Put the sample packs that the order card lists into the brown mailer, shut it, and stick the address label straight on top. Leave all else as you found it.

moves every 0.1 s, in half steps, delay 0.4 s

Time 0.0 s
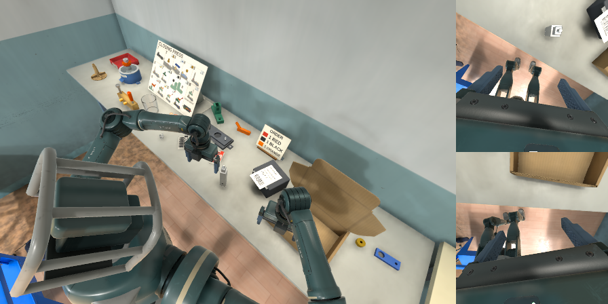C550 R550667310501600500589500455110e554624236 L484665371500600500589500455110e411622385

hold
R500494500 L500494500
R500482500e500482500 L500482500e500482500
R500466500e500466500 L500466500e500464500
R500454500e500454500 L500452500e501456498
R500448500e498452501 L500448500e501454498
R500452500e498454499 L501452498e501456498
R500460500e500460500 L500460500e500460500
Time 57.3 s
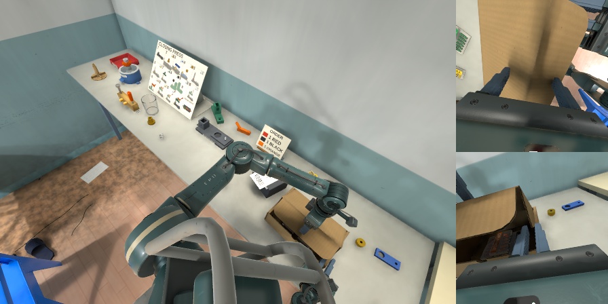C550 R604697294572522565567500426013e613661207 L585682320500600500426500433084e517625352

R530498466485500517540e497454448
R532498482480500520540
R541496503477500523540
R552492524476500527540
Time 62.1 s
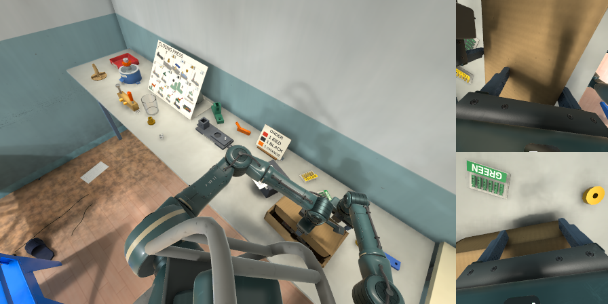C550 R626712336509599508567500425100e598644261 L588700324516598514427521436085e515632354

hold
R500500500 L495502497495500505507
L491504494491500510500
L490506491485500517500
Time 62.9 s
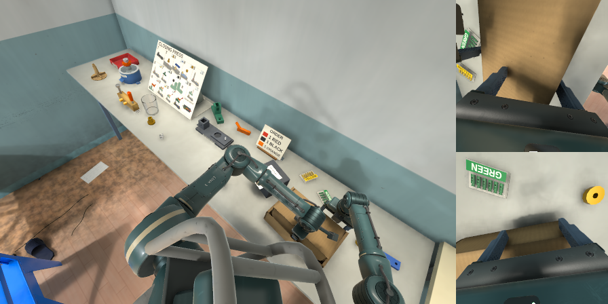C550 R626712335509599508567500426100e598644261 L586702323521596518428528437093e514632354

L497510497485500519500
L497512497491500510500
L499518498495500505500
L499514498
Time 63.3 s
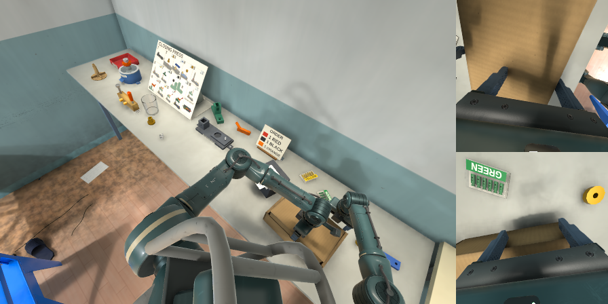C550 R626712336509599508567500426100e598644261 L584704321504600503425505434092e516635353

hold
hold
R502486501 L499490498e500488500
R503468503 L498474501499500502460
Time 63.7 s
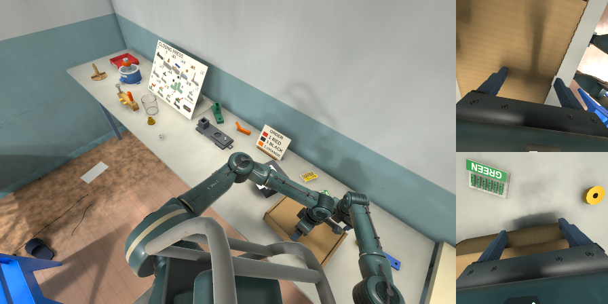C550 R626712336509599508567500426100e598644261 L584706321496600496425494434092e517638351

R503452503 L489466511502500499460
R501446498500500500460 L475470524506500493460
R491452485498500501460 L459478545514500485462
R479464470495500503460e531472463 L444486564520500478500
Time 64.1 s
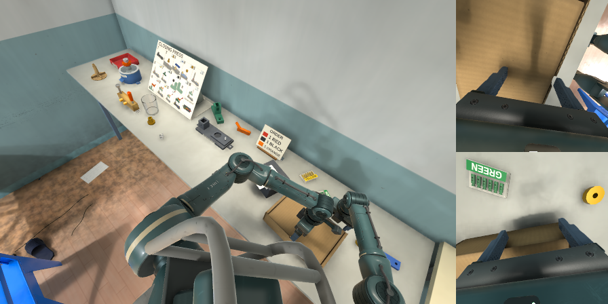C550 R626712336509599508567500426100e598643261 L584705321495600496425494434092e518637351

R461476450494502507460e540474449 L432494575525502476500e406472560
R448482437494502509460 L428496578525502476500
R444484429494502509461 L428498576526502474500
R446486432492502508500 L429504574526500474500
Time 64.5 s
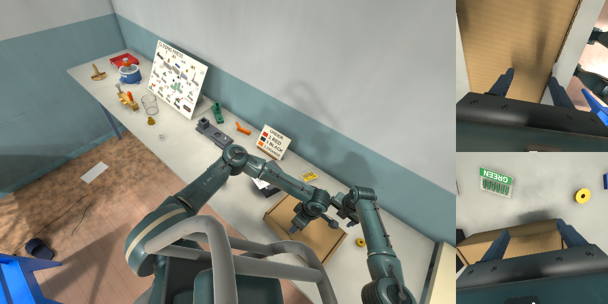C550 R626701335508599508567500426087e601638259 L579699326501600502425502434065e511633357

R458488449494500507500 L439508567525500476500
R471492468495500505500 L450510557527500476500
R486498482 L458510549527502476500
L465508545526502474500
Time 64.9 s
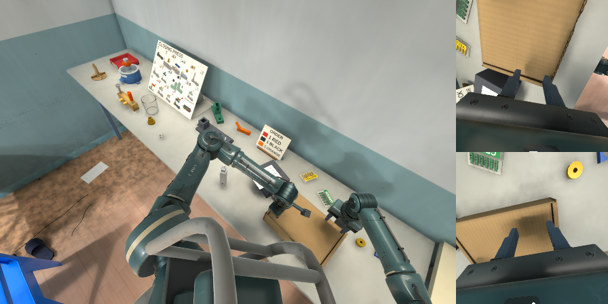C550 R616696322504600504566500425051e610633246 L563698343521596520427529438045e489629368

R500500500499500502500 L469506539526500474500e442518501
L472506536528500474500
L474506535528502474500
L475508533528502474500
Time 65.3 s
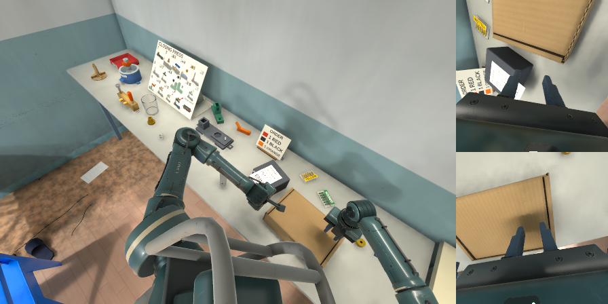C550 R609694315501600500566500425030e613632240 L552700355538584538435554446045e470631372

L475506531528500474500
L476504529528500474500
L476504529526502474500
L476502527523502475500
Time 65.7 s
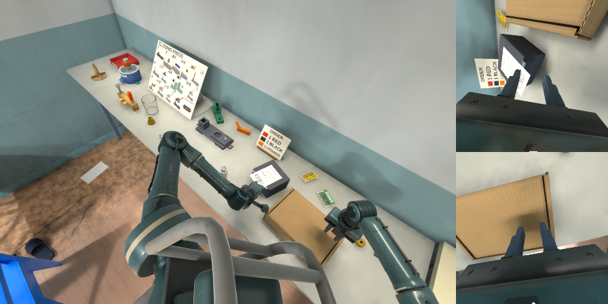C550 R610694314500600500566500425030e613632240 L545701363553566552447575459045e457636372

L482502520520502480500
L489500511514500487500
L494500507508500494500
hold
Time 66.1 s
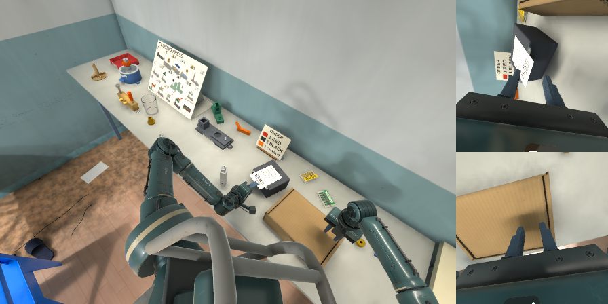C550 R609694315500600500566500425030e613632240 L541703369563547562461588473045e448643370

hold
hold
L513500506
L526500513500500500496e525496507
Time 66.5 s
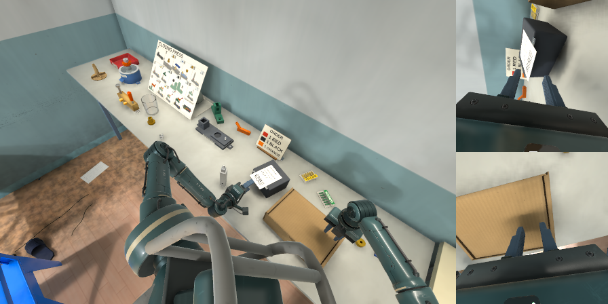C550 R610694315500600500566500425030e613632240 L537703373568530567473595485045e445646369

L535500517
L537498518
L531498516
L525500515
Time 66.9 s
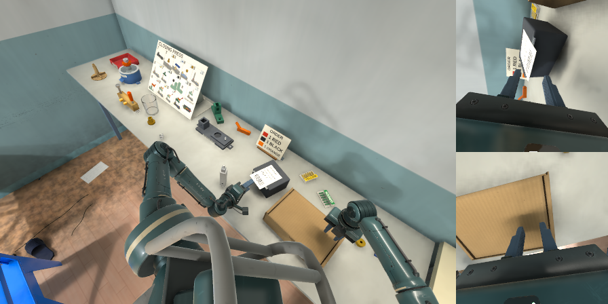C550 R609694315500600500566500425030e613632240 L538703373568530567473595485045e446646369

L516500508
hold
hold
L498500499500500500460
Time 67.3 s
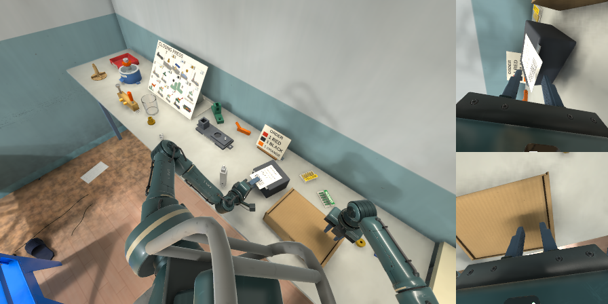C550 R609694315500600500566500425030e613632240 L545703377568530567473595486041e452646370

hold
L500500500
hold
hold
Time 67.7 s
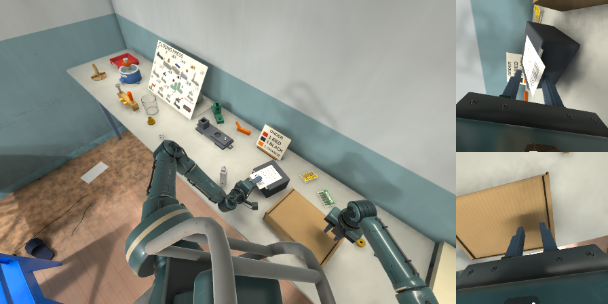C550 R609694315500600500566500425030e613632240 L547703378568530567473595486041e453646370

hold
hold
hold
L498500499
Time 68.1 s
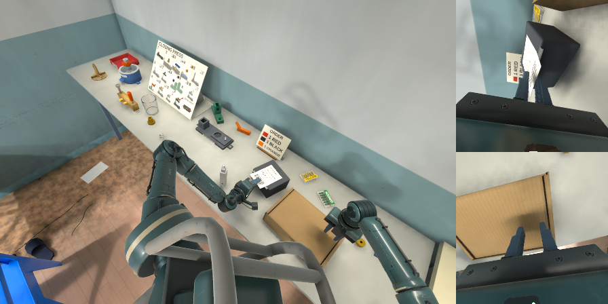C550 R609694315500600500566500425030e613632240 L547703378568530567473595485008e453646370

L495486497501500496500
L490468491505500489500
L483446487511500482500
L481432485512500476500e472492497
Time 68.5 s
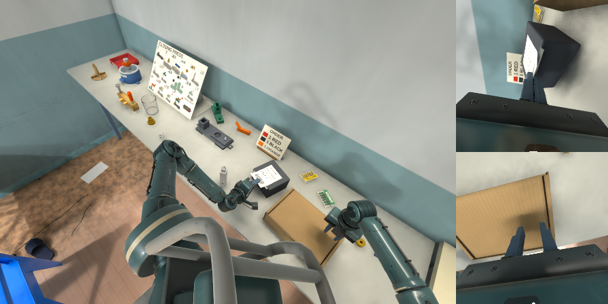C550 R609694315500600500566500425030e613632240 L547703378568529567473595486000e453646370

L483440487512500478500e480492497
L488456491508500484500
L495476497504500491500
hold
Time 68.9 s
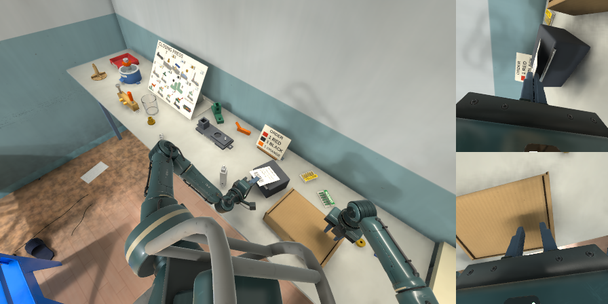C550 R609694315500600500566500425030e613632240 L544694376571519568483598491000e450645370

L500500500
hold
L501500496
L512502487
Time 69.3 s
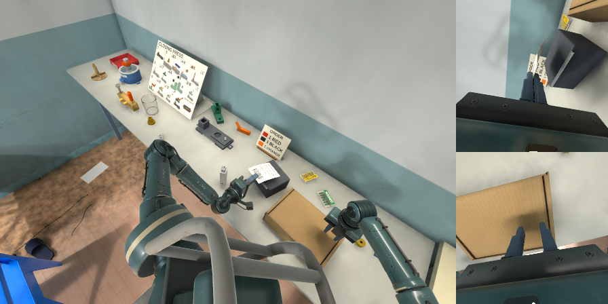C550 R609694315500600500566500425030e613632240 L542686374572508569493600496000e446644369

L524502471
L542504449
L557506432e594530504
L566508422500498500500
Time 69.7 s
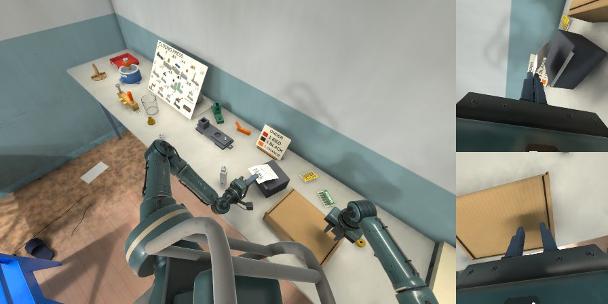C550 R609694315500600500566500425030e613632240 L542686374572508569493600496000e446644369

L567508418500494500500
L565510418500492500500e620552468
L565510418500490500500e619550455
L567510418500488500500e612550443
